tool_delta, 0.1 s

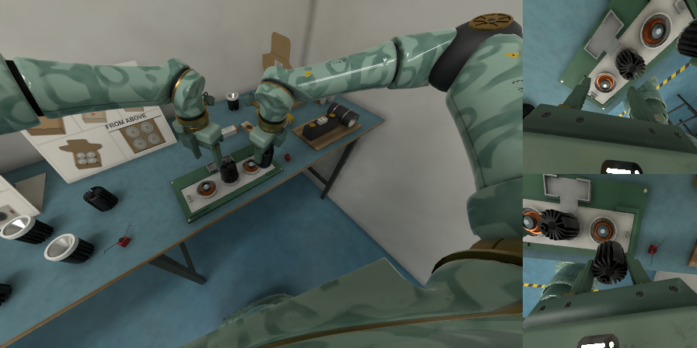R 9 380 377, -11 98 15, 59 -6 81, 54. L -154 371 345, 0 100 1, 89 0 -45, 66. Base. Camera 499, 0 79 61, 100 0 0

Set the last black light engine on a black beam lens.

R526497513503492491487 L464460491500499488514 B500500500
